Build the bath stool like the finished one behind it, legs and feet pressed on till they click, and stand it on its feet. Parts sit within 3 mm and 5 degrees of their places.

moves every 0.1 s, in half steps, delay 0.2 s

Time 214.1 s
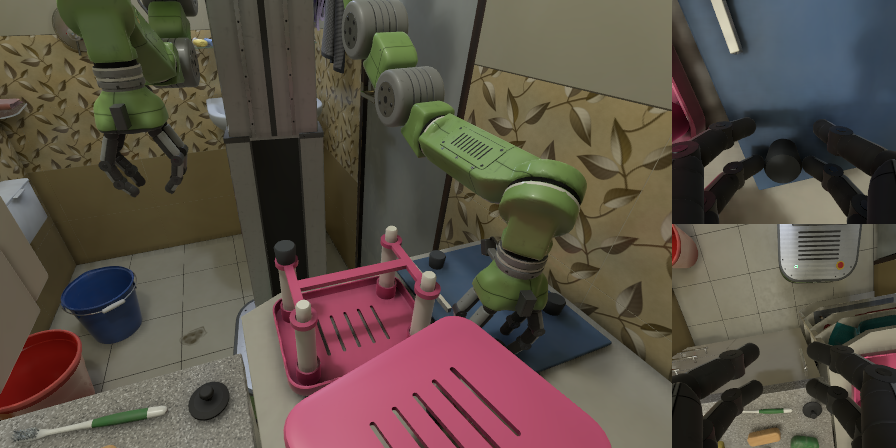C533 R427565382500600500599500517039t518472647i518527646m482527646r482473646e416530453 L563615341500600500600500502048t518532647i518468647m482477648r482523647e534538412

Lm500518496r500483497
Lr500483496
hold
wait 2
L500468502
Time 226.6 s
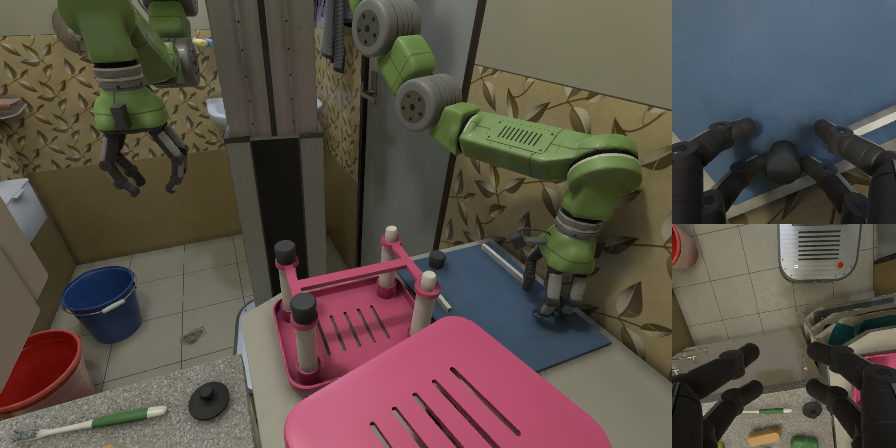C533 R427565382500600500599500517039t518472647i518527646m482527646r482473646e416530453 L594614362500600500518500598048t518532646i518468646m482479649r482521649e546544422

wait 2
L476482499500510500500
L450462494500520500500
L435446490500526500500
L426438490500528500500
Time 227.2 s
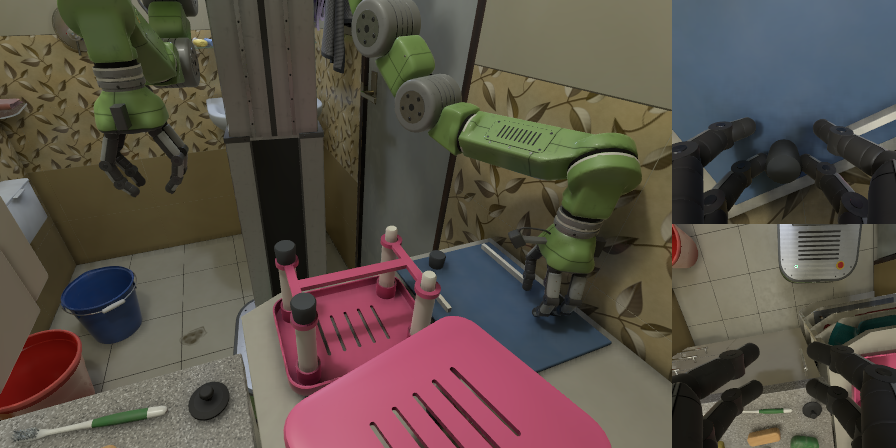C533 R427565382500600500599500517039t518472647i518527646m482527646r482473646e416530453 L593613362500600500520500598048t518532646i518468646m482480649r482521650e545544422

L419432489500532500500
L413430486500536500500
L412432483502538500500
L410430483502538502500
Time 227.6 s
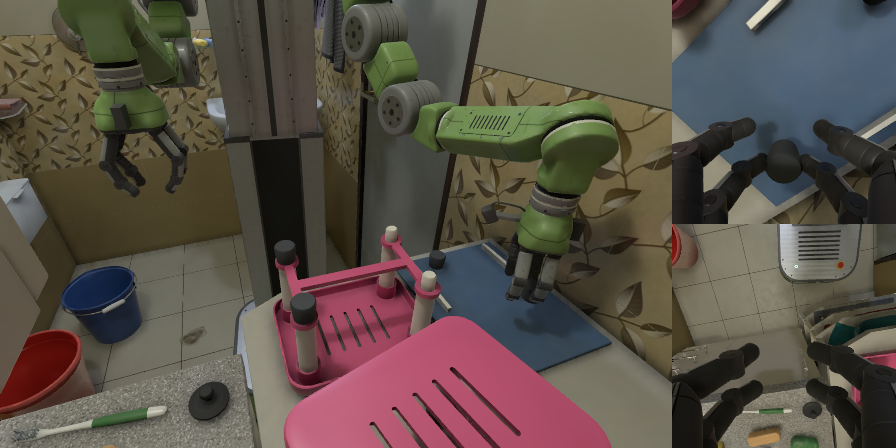C533 R427565382500600500599500517039t518472647i518527646m482527646r482473646e416530453 L578601359501600499540500592048t518532646i518468646m482480649r482521650e537547425

L410430483502538502500
L408432482502536502500
L410438481502536500500
L412440479500534500500
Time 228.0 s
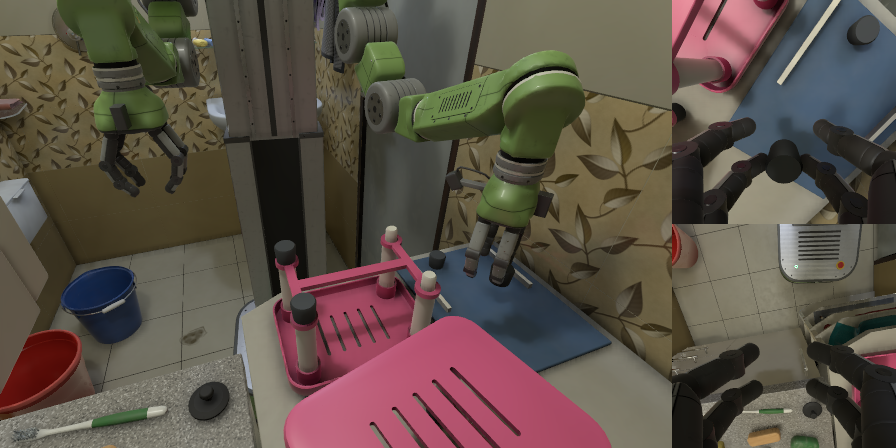C533 R427565382500600500599500517039t518472647i518527646m482527646r482473646e416530453 L560587355500600499563500578048t518532646i518468646m482480649r482521650e530545424

L420446481500530502500
L430454483502528502500
L442466486502522502500
L456474487500516500500
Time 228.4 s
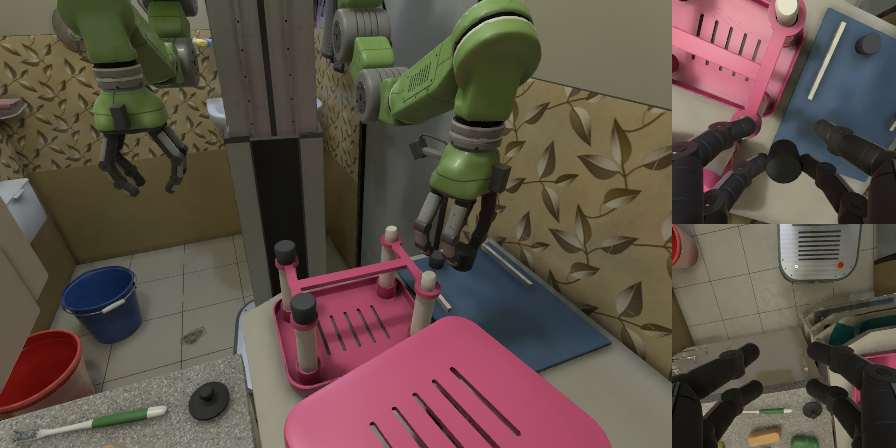C533 R427565382500600500599500517039t518472647i518527646m482527646r482473646e416530453 L542574351501600499580500560048t518532646i518468646m482480649r482521650e524539421

L475486493500510500500
hold
L500498502500500502500
hold
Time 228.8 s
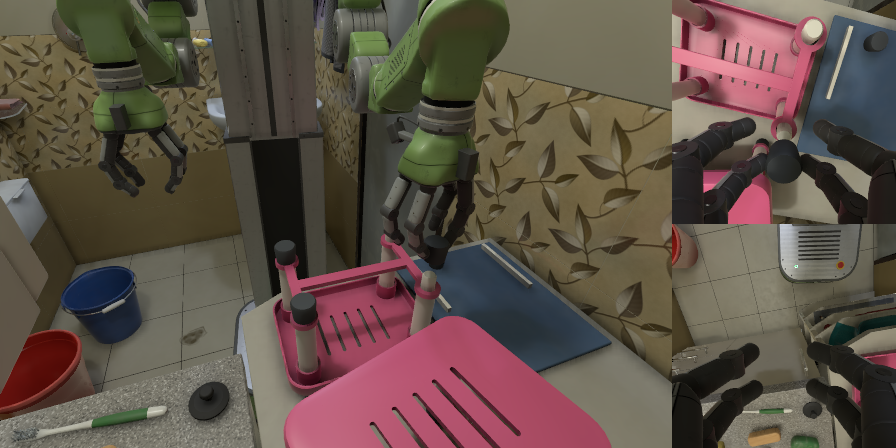C533 R427565382500600500599500517039t518472647i518527646m482527646r482473646e416530453 L532569348500600500587500550048t518532646i518468646m482480649r482521650e521534419

L501502504
L501520504
L501538506e498522508
L501538504e498516512
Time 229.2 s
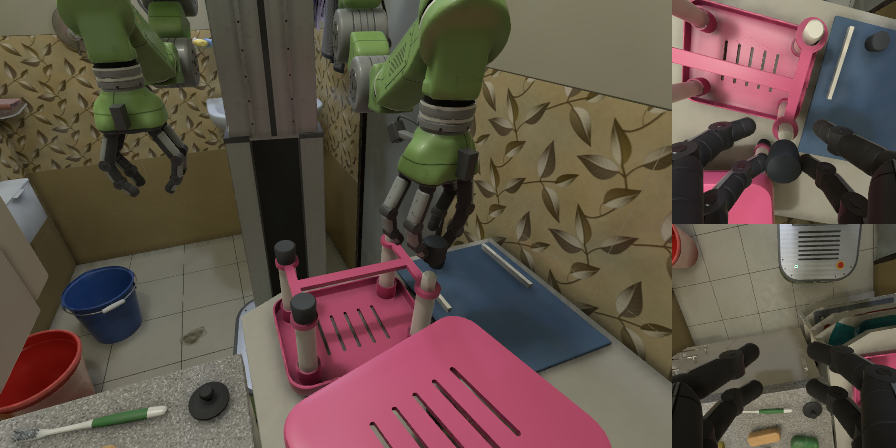C533 R427565382500600500599500517039t518472647i518527646m482527646r482473646e416530453 L532569348500600500587500549048t518532646i518468646m482480649r482521650e521535419

L501528504e498510510
L500518502e499508506
L500516502e499506504
L500514502
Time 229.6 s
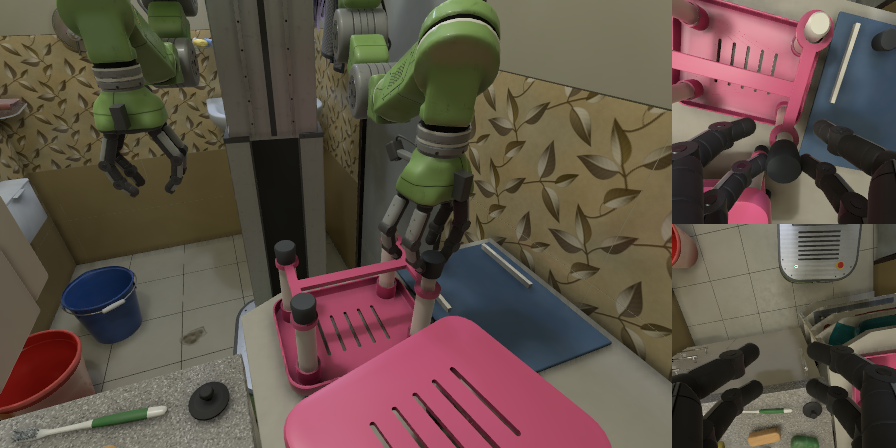C533 R427565382500600500599500517039t518472647i518527646m482527646r482473646e416530453 L532576348500600500587500549048t518532646i518468646m482480649r482521650e521538421

L500514502
L500514502
L500512502
L500506502498500500500
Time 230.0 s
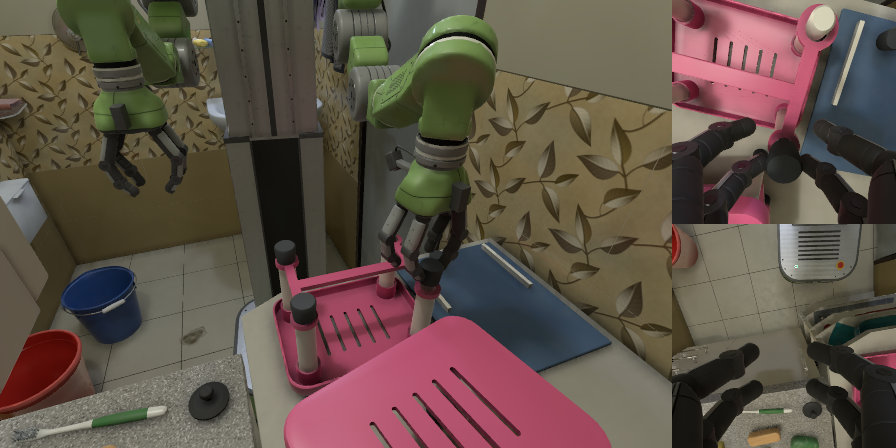C533 R427565382500600500599500517039t518472647i518527646m482527646r482473646e416530453 L532580348500600500587500550048t518532646i518468646m482480649r482521650e521539421

hold
hold
hold
hold
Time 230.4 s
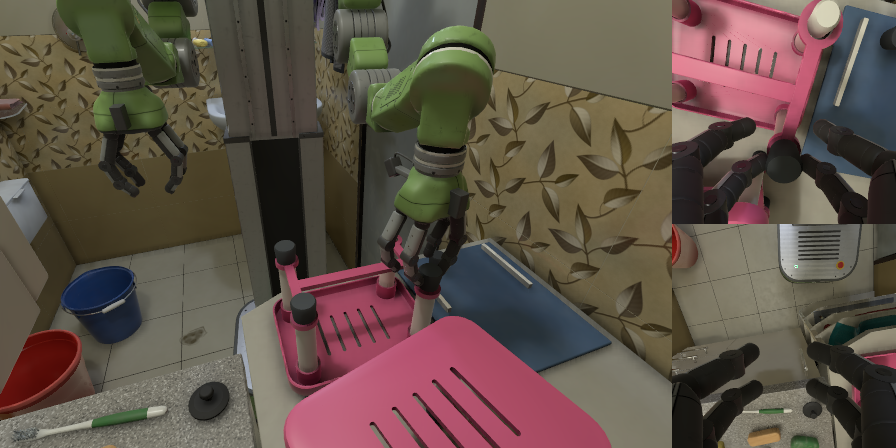C533 R427565382500600500599500517039t518472647i518527646m482527646r482473646e416530453 L532582348500600500587500550048t518532646i518468646m482480649r482521650e521541422

hold
L502500502
hold
hold
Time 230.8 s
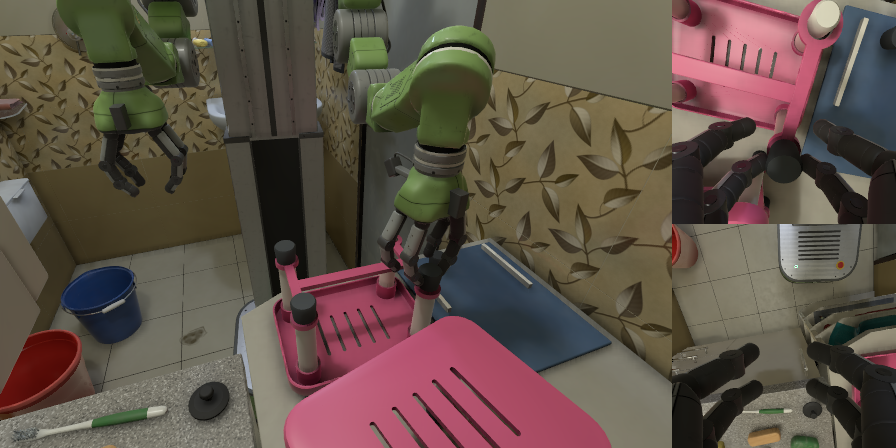C533 R427565382500600500599500517039t518472647i518527646m482527646r482473646e416530453 L532582348500600499587500550048t518532646i518468646m482480649r482521650e521541422

hold
Lm500508498r500492498
L502502500m500501500r500499500
L503512497t500501500i500499500m500499500r500501500
